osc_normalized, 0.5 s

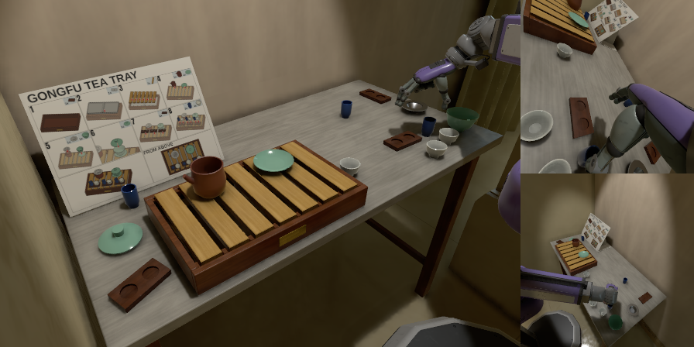R 487 -251 112, 1 2 -100, 79 61 2, 93, tips 11 -15 120, 22 109 116, 4 113 121, -8 28 65, -17 31 56. Base. Camera 55 735 575, 62 -53 -58, -66 -75 -3

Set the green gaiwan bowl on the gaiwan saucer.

[-0.315, -0.668, -0.042, -0.003, -0.003, -0.001, -1.00, 0.000, 0.000, 0.000, 0.000, 0.000, 0.000, 0.000, 0.000, 0.000, 0.000, 0.000, 0.000, 0.000, 0.000, 0.000, 0.000, 0.000, 0.000]
